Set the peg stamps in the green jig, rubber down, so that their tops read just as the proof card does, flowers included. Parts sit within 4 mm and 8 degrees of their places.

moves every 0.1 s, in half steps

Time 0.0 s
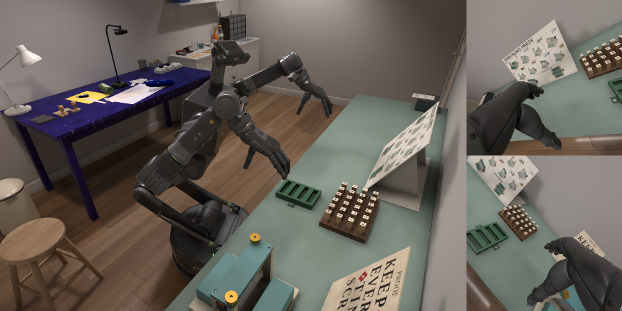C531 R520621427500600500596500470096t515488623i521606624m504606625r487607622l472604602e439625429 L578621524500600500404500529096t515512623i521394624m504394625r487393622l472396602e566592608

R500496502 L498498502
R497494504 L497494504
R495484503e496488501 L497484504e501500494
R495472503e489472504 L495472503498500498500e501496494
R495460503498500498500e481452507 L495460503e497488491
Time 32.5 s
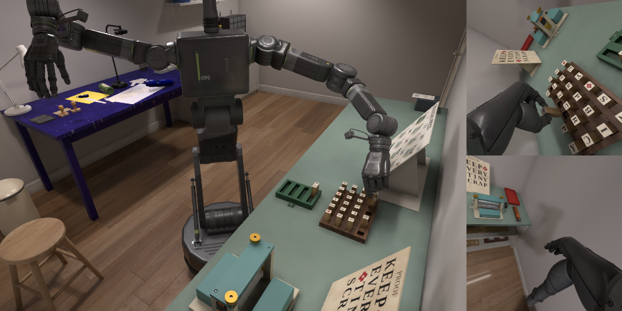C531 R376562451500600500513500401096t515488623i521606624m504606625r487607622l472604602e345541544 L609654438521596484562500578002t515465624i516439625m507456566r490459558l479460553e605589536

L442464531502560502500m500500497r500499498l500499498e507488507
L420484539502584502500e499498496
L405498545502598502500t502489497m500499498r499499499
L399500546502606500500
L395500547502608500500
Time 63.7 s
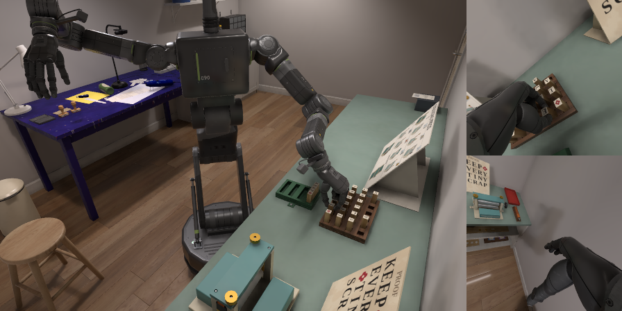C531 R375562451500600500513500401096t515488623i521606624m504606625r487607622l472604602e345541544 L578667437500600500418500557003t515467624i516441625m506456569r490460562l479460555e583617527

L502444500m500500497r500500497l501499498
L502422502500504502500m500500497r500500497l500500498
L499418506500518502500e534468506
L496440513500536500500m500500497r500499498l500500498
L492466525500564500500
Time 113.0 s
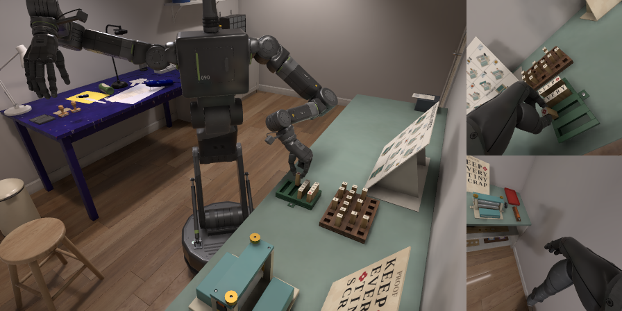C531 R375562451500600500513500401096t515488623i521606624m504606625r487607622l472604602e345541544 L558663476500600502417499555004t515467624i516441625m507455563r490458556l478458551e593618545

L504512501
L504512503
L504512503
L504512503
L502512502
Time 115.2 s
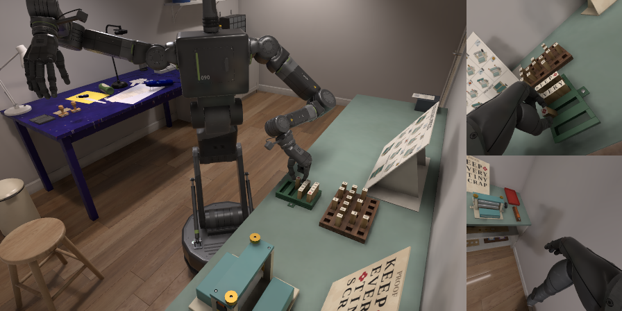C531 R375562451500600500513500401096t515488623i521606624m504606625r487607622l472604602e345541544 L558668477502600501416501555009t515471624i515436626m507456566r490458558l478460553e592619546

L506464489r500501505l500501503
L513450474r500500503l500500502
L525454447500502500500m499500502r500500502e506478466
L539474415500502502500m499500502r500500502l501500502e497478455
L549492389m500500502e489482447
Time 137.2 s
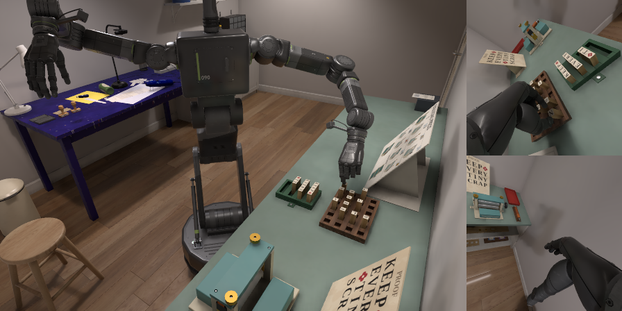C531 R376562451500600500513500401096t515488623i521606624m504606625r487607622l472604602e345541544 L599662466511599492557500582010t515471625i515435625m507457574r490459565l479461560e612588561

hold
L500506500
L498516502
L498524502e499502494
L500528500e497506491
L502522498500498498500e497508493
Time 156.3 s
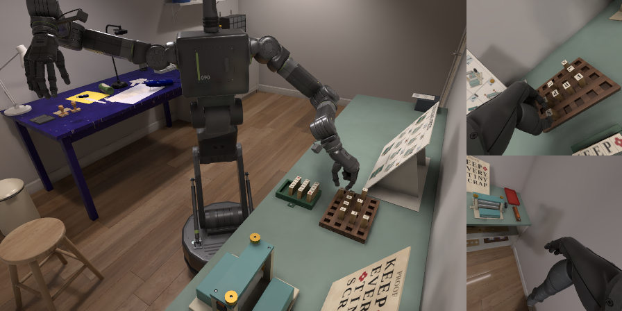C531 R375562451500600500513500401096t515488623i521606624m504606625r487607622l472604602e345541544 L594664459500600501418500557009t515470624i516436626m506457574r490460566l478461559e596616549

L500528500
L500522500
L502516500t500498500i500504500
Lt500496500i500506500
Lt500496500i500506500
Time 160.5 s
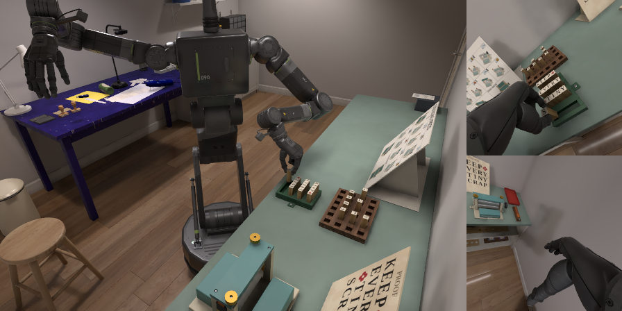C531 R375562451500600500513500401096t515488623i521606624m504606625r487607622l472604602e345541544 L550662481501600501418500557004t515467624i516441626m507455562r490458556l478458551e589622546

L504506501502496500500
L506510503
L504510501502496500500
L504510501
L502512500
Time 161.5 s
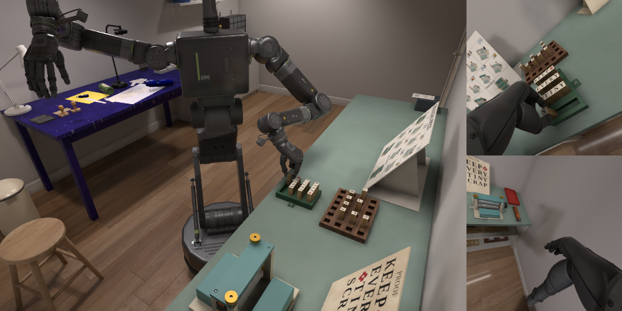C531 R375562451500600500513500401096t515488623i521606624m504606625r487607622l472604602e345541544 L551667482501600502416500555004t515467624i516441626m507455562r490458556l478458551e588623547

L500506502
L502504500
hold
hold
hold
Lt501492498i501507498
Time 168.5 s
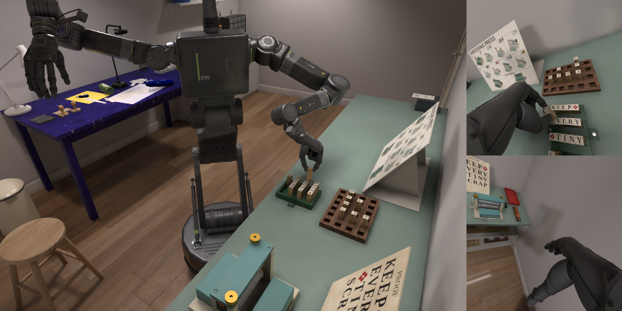C531 R375562451500600500513500401096t515488623i521606624m504606625r487607622l472604602e345541544 L563651471498599487402500520004t515467624i516441626m506455563r490458556l478458551e599600532

L395502531502572500500
L423514522500552500500e495506495
L455530517500532502500
L487544514500514502500
L507550517
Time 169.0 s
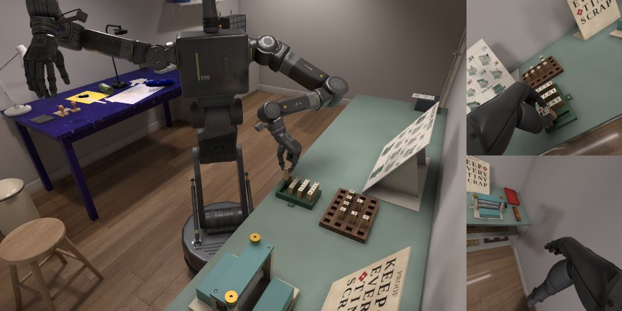C531 R375562451500600500513500401096t515488623i521606624m504606625r487607622l472604602e345541544 L546656476493599490418500557004t515467624i516441626m506455563r490457555l478458551e598602532

L514540514
L511524510
L505510505
hold
hold
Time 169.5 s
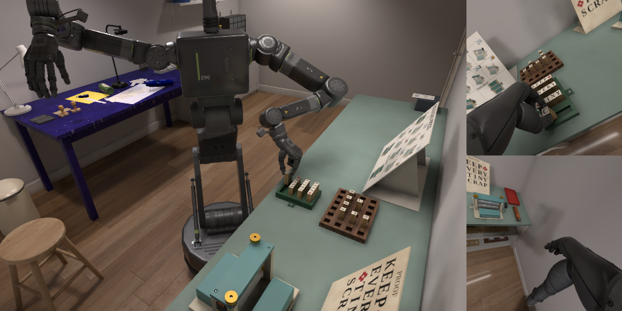C531 R375562451500600500513500401096t515488623i521606624m504606625r487607622l472604602e345541544 L548662478493599490418500557004t515467624i516441626m506455563r490457555l478458551e599604535

L502500500
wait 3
L504502503502498500500
L508504503502494500500
L508508503
L506510503500496502500
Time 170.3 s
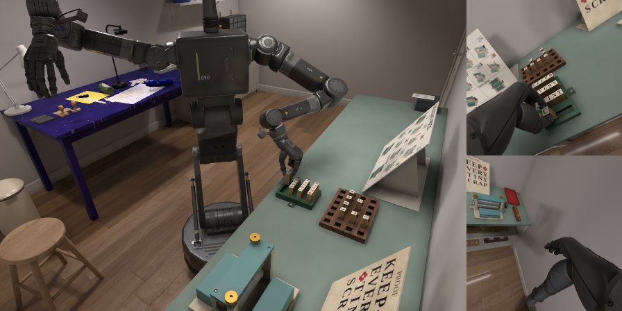C531 R375562451500600500513500401096t515488623i521606624m504606625r487607622l472604602e345541544 L549663479493599490416499555004t515467624i516441626m506455563r490457555l478458551e599604536

L504512501
L504512501
L502512500
L502512502
L502510502500500498500
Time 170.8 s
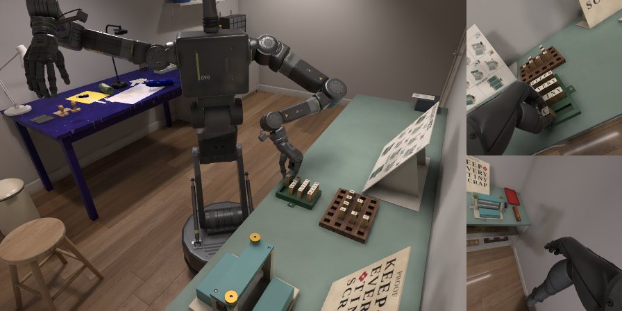C531 R375562451500600500513500401096t515488623i521606624m504606625r487607622l472604602e345541544 L549666479493599490416499554004t515467624i516441626m506455563r490457555l478458551e598605536

L500510502499500496500
L500508502
L500506500
L502502500
hold
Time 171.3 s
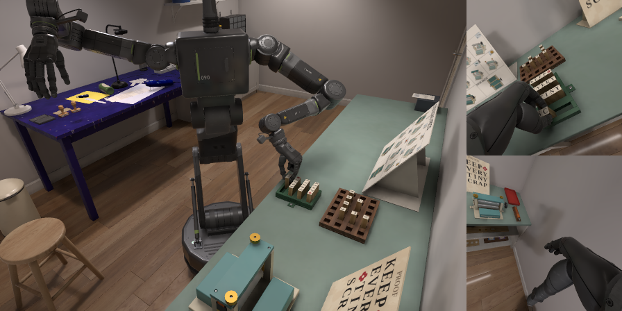C531 R375562451500600500513500401096t515488623i521606624m504606625r487607622l472604602e345541544 L549668479494599490416501554004t515467624i516441626m506455563r490457555l478458551e598606536

hold
L502500500t502491498i501509498
Lt500497499i500503499
Lt500501500i500499500
Lt500502500
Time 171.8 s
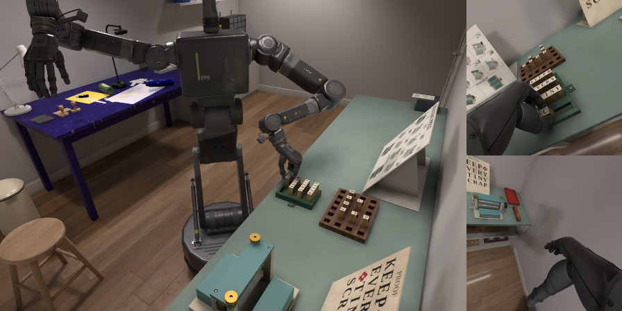C531 R375562451500600500513500401096t515488623i521606624m504606625r487607622l472604602e345541544 L549668479494599490416501554006t515468624i516439626m506455563r490457555l478458551e598606536

Lt500502500i500498500
Lt500502500i500498500
Lt500502500i500498500
Lt500501500i500498500m500500502r500502502l500501502
Li499498500m500500504r500501504l500501503
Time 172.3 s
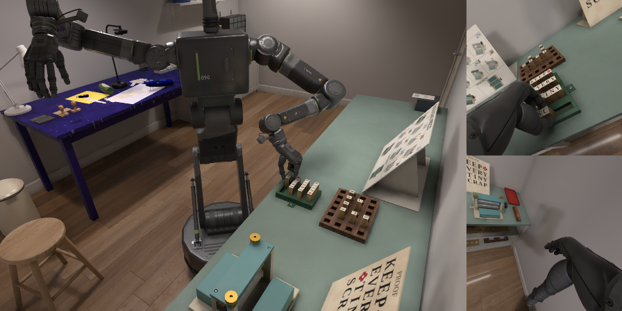C531 R375562451500600500513500401096t515488623i521606624m504606625r487607622l472604602e345541544 L549668479494599490416501554009t515471624i516437626m506455564r490458557l478459552e598606536

Lm500503506r500502507l501502506
L502496500
L502484500i499499499m500501503r500502503e505488495
L507470497m500500502r500500502l500500502
L519456485m500500502r500500502l500500502
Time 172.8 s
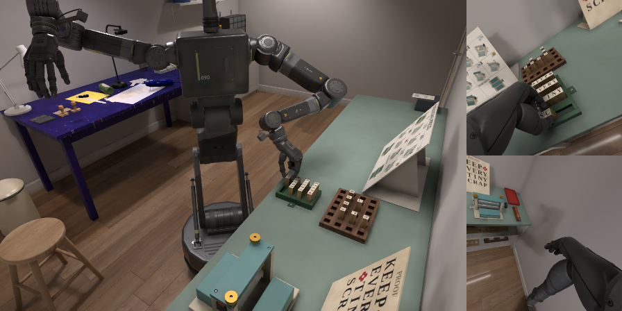C531 R375562451500600500513500401096t515488623i521606624m504606625r487607622l472604602e345541544 L549664479494599490416501554009t515471624i515436625m507458570r490459563l479461557e598605536

L534452467502502498500m500500502r500500502
L561464441505502497500m500500502r500500502
L582484422507502497500l500500501
L596498411507502497500m500499502r500500501
L599498405507502497500e506472487
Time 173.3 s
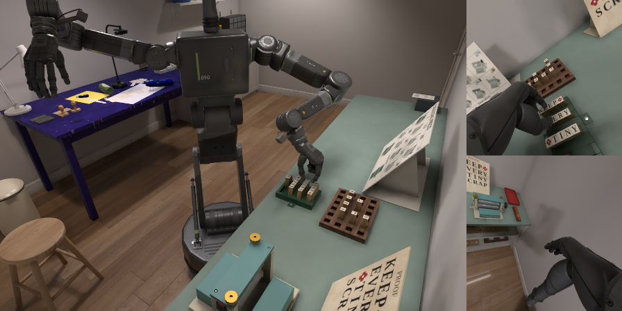C531 R375562451500600500513500401096t515488623i521606624m504606625r487607622l472604602e345541544 L566659463497600494417500556009t515471624i515435625m507458573r490459566l478461559e602597535

L599500403507502497500e498476475
L597500405505502497500m499499501
L592506412505502495500
L580510424505502495500m500499501
L556512446
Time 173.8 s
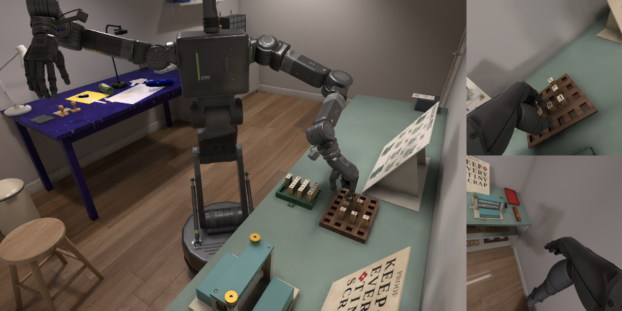C531 R375562451500600500513500401096t515488623i521606624m504606625r487607622l472604602e345541544 L588660442499600500418499557010t515471624i515435625m506457574r490459566l478461559e599594528

L533510471
L512506490
hold
hold
hold
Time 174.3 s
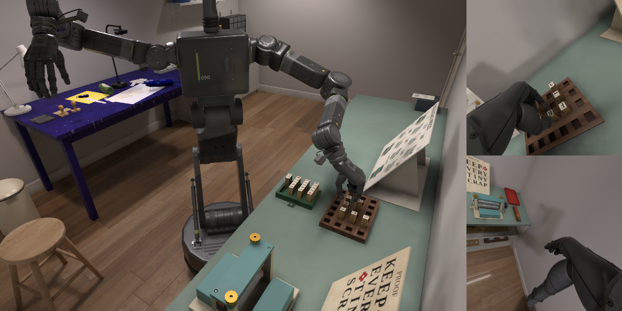C531 R375562451500600500513500401096t515488623i521606624m504606625r487607622l472604602e345541544 L591661439500600500418500557010t515471624i515435625m507456574r490459566l478461559e598595526

hold
L500508502
L500516502
L500524500500502498500
L502526500
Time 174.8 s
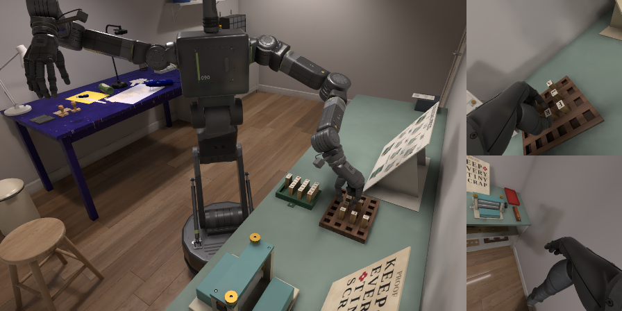C531 R375562451500600500513500401096t515488623i521606624m504606625r487607622l472604602e345541544 L591665439501600500418501557010t515471624i515435625m507456574r490459566l478461559e597596526

L502524502
L502516502t500497500i500501500
Lt500495500i501503500
hold
L500500500t499496500i500503500
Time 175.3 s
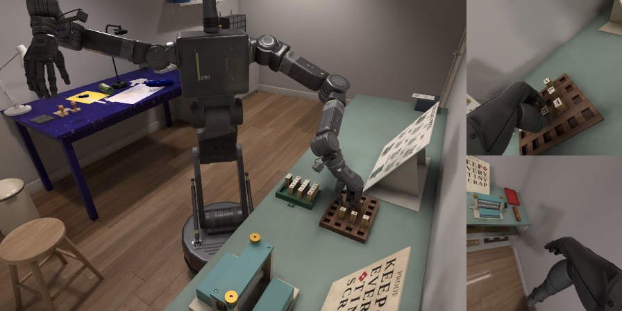C531 R375562451500600500513500401096t515488623i521606624m504606625r487607622l472604602e345541544 L591668439501600500418501557005t515467624i516437625m507456574r490459566l478461559e596598526

Lt500496500i500503500
Lt500497499i500502499
L502498502t501493498i501506498m500500498r500500498l501500498
Lt501489496i501510497m500500497r500500497
L502496502m500500497l501500497
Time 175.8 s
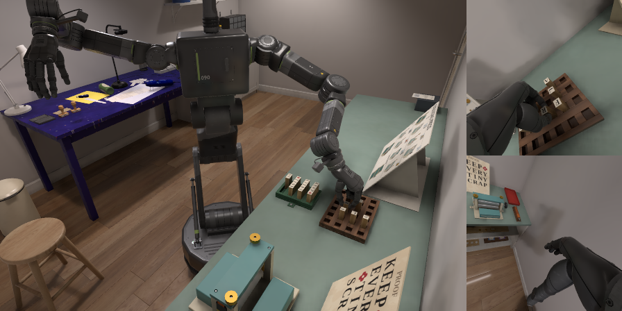C531 R375562451500600500513500401096t515488623i521606624m504606625r487607622l472604602e345541544 L591668439501600500418501558002t515464624i515438625m507456572r490459564l479461558e596598526

L500488500i501511497m500500497r500500497
L500472500t501490497i502511497m500500497r500500497l500500498e506484499
L502444500m500500497l500500498e514470500
L500420502500504500500m500500497r500500497l500499498
L492422509502518502500
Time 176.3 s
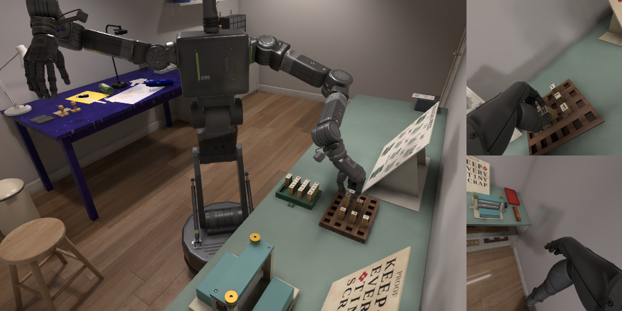C531 R375562451500600500513500401096t515488623i521606624m504606625r487607622l472604602e345541544 L591657439501600500419501559002t515465624i516439625m507456568r490460560l479460554e599593526

L481440515502536502500m500500497r500499497l500499498
L467468527500564500500
L454488533500588500500m500500497l500499498
L449498540500604502500m500500497r499499498
L447500540500606502500e531468556
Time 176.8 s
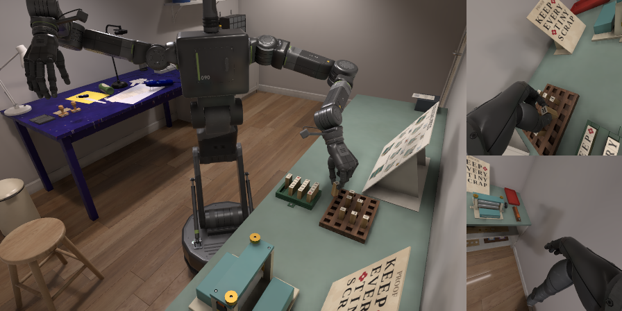C531 R375562451500600500513500401096t515488623i521606624m504606625r487607622l472604602e345541544 L581651446500600500472500596002t515465624i516439625m507456563r490458557l478459552e607587538

L449498538500600502500
L452498534500592502500
L456500531499588504500e508478512
L456500531500586502500
L459498530500584502500
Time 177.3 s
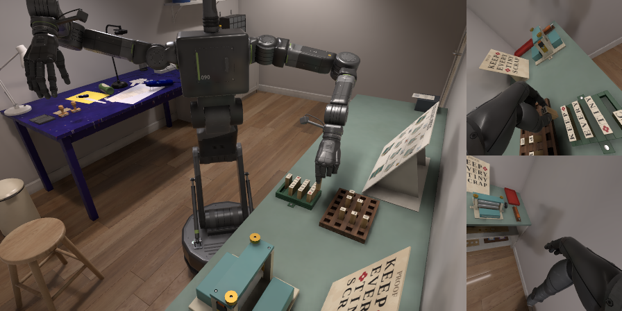C531 R375562451500600500513500401096t515488623i521606624m504606625r487607622l472604602e345541544 L569651454501600500546500589002t515465624i516439625m507456563r490458556l478459551e610581544

L454500531502590502500
L450500532502596502500
L447500536502602502500
L443500539502606502500
L443498539502610502500
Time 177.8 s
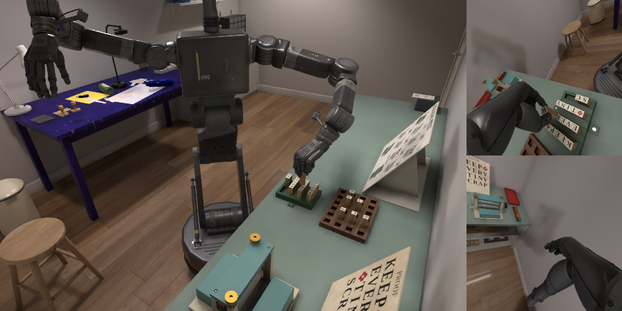C531 R375562451500600500513500401096t515488623i521606624m504606625r487607622l472604602e345541544 L557651463500600501597500525002t515465624i516439625m507456563r490458556l478459551e607585537

L441498539502610500500e461514429
L445500537502604500500e459508430
L449500536502598498500e455506430
L463512528502578498500
L476526520502550498500
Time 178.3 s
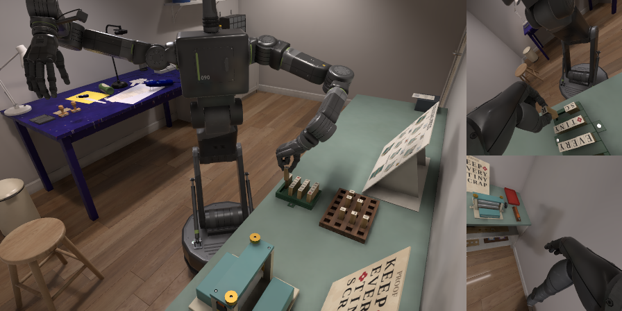C531 R375562451500600500513500401096t515488623i521606624m504606625r487607622l472604602e345541544 L545652471501600501586500449002t515465624i516439625m507456563r490458556l478459551e598588522

L493540517502526500500
L507550519
L513546518
L512530514
L507512507
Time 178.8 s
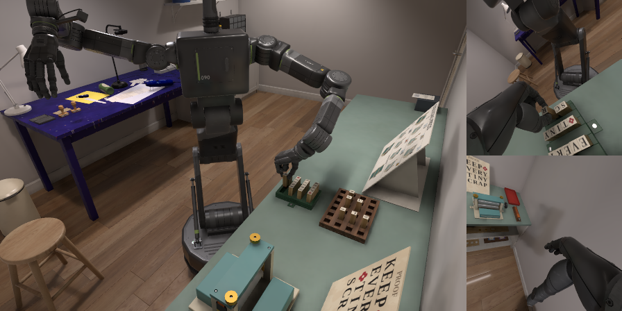C531 R375562451500600500513500401096t515488623i521606624m504606625r487607622l472604602e345541544 L545662474501600502582500443002t515465624i516439625m507456563r490458556l478459551e596592521

hold
hold
hold
L504500501502498502500
L506502503503496505500
L506506503503496505500
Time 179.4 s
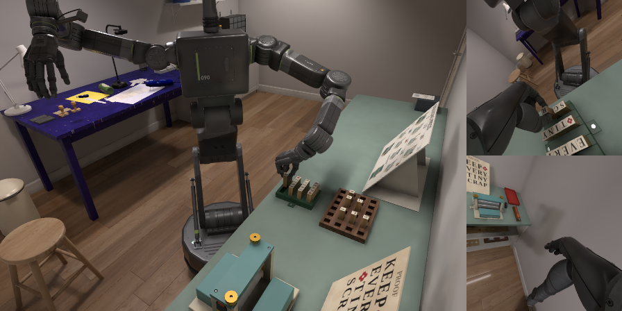C531 R375562451500600500513500401096t515488623i521606624m504606625r487607622l472604602e345541544 L546662475500600503583502444002t515465624i516439625m507456563r490458556l478459551e596593522

L504510503
L502512502
L502512502
L502510502
L502510502
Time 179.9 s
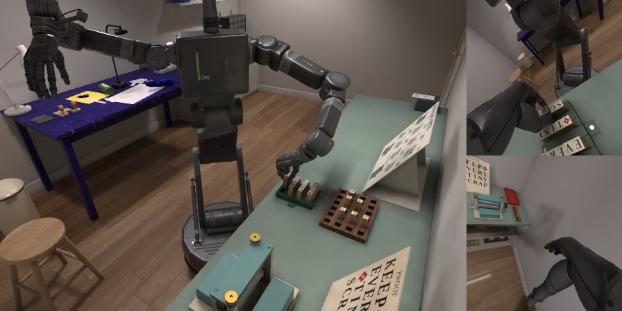C531 R375562451500600500513500401096t515488623i521606624m504606625r487607622l472604602e345541544 L546665475499600503583503445002t515465624i516439625m507456563r490458556l478459551e595594522

L502510502498498498500t502490497m500499500r500499500l500500499
L501512504
L500508502498500498500
L500506502
hold
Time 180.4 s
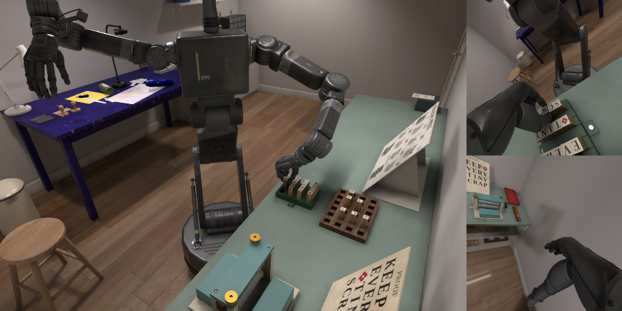C531 R375562451500600500513500401096t515488623i521606624m504606625r487607622l472604602e345541544 L546668475500600503583501445003t515465624i516439625m507455563r490457556l478459551e595595522

hold
hold
Lt501493498i501507498
Lt500498500i500502500
Lt500501500i500499500
Lt500501500i500499500
Lt500502500i500498500
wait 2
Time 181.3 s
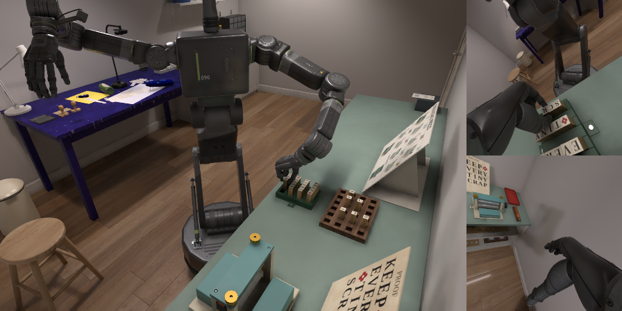C531 R375562451500600500513500401096t515488623i521606624m504606625r487607622l472604602e345541544 L546668475500600503583501445007t515467624i516436625m507455563r490457556l478459551e595595522

Lt500503500m500501504r500502502l500501501
L502496500i500501500m500502507r500501504l501502505
L502484500i499500500m500503505l501501504
L504470499498494500500m499500505r500501506
L514454490498482500500m499499505r500501505l500501504e520474512
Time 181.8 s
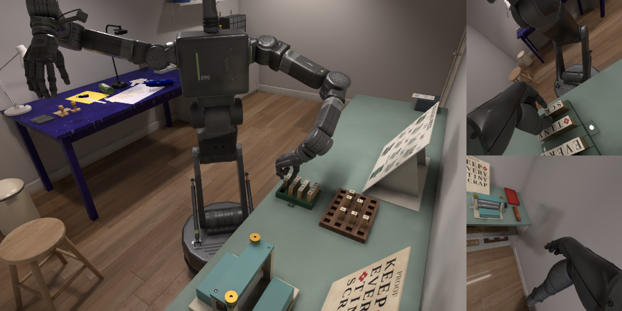C531 R375562451500600500513500401096t515488623i521606624m504606625r487607622l472604602e345541544 L546664475500600502585501447009t515470624i515436626m506457570r490459562l479460555e596594523

L526454480500462500500m499499504r500501505l500501504e525472520
L543466461500434500500m500500502r500500502l500501504e529478531
L556486446500410500500m500500502r500500501e531486544
L567498438500394500500r500500501e532490550
L569498437498390500500e530488550
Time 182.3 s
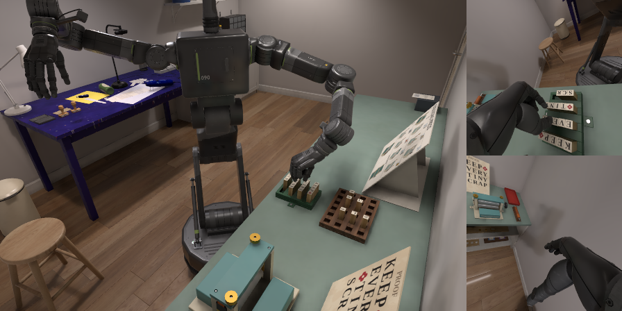C531 R375562451500600500513500401096t515488623i521606624m504606625r487607622l472604602e345541544 L558659464500600502599500510009t515470624i515435626m506457574r490460566l478461559e603589531

L570498435498390500500e525486543
L568498434496390499500e521482534
L563500438498394500500
L559498441498400500500
L554498444498408500500
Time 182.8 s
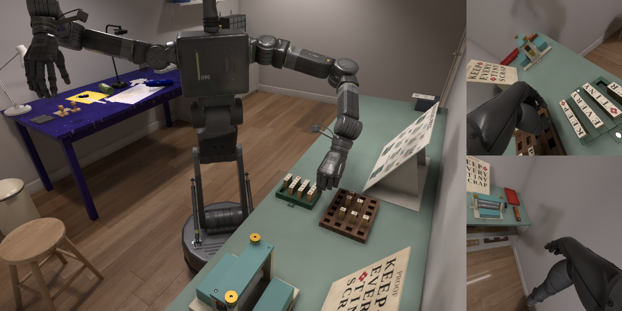C531 R375562451500600500513500401096t515488623i521606624m504606625r487607622l472604602e345541544 L573659450499600502561500579009t515470624i515435626m506457574r490460566l478461560e607585537

L551498448496414497500
L549498447498416498500e491518490
L552498444498408498500e480546485
L558500443500402498500e470550471
L565500436498394498500
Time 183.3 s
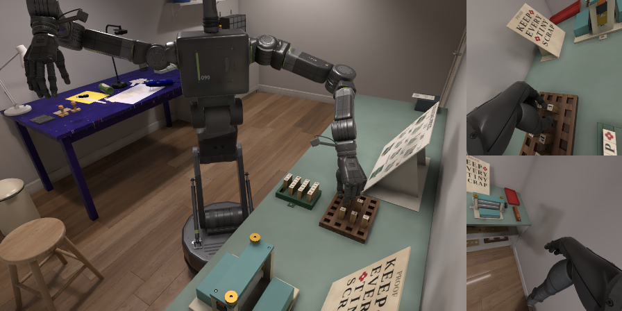C531 R375562451500600500513500401096t515488623i521606624m504606625r487607622l472604602e345541544 L587659435498600500481499598009t515470624i515435626m506457574r490460566l478461560e604590534

L568502434498390498500
L561506437501396496500
L552510446501410496500
L537512462501436496500
L522510479500462498500
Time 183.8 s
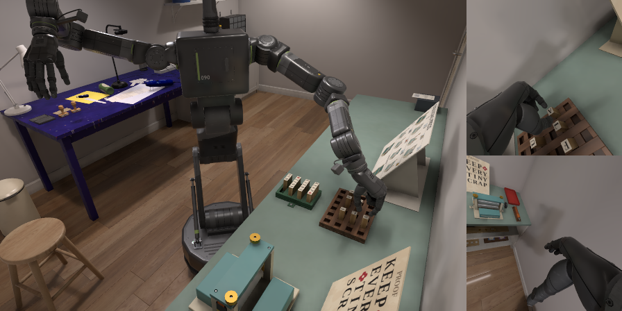C531 R375562451500600500513500401096t515488623i521606624m504606625r487607622l472604602e345541544 L600661422499600500420499561009t515470624i515435626m506457574r490460566l478461560e589596516

L509504493500482498500
L504500501
hold
hold
hold
L500508502
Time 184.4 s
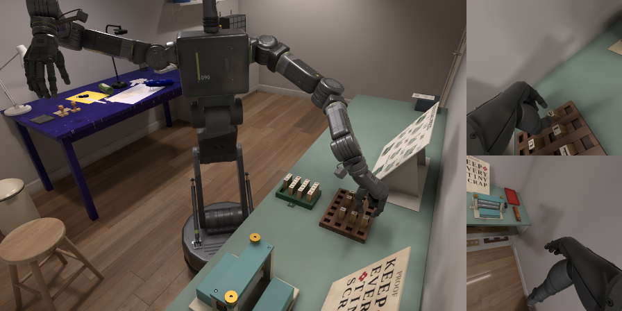C531 R375562451500600500513500401096t515488623i521606624m504606625r487607622l472604602e345541544 L601661421500600500418500557009t515470624i515435626m506457574r490460566l478461560e586597513

L500518502500502498500
L500526502
L500526502
L500522502
L502516502t500497500i500503500
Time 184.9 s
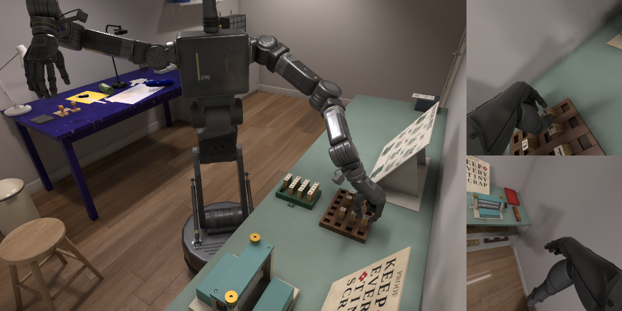C531 R375562451500600500513500401096t515488623i521606624m504606625r487607622l472604602e345541544 L601667421501600500418500557009t515470624i515435626m506457574r490460566l478461560e584599513

Lt500495500i501506500
Lt500495500
Lt500495500i501506500
Lt500496498i500505498
Lt501492497i501509497m500500497r500500497l501499498
